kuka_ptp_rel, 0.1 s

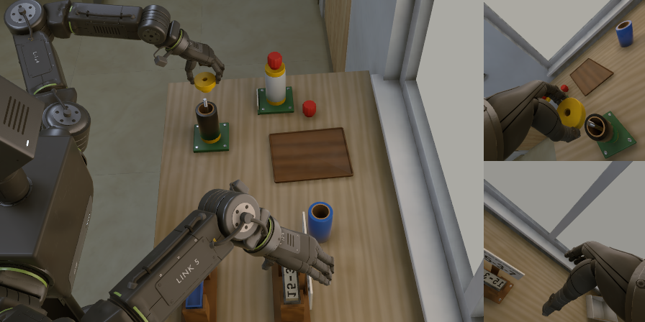R joints 137 32 -117 96 97 -68 60, 557 -114 375, 0 0 -100, 100 0 0, 81, tips 13 -10 103, 18 89 104, 3 90 105, -11 90 102, -24 88 86. L joints 69 124 -68 126 93 -50 15, 328 491 224, 0 0 -100, -99 -13 0, 48, tips 13 -8 105, 21 -69 105, 6 -68 105, -8 -36 48, -18 -35 43. Torso joints 690. Base. Camera 552 -570 1239, -9 61 -78, 100 5 -7

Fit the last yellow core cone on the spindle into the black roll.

L: PTP_REL {A1 -0.21, A2 0.31, A3 -1.29, A4 0.59, A5 -1.06, A6 1.28, A7 0.49}
L: GRIP(33.0)
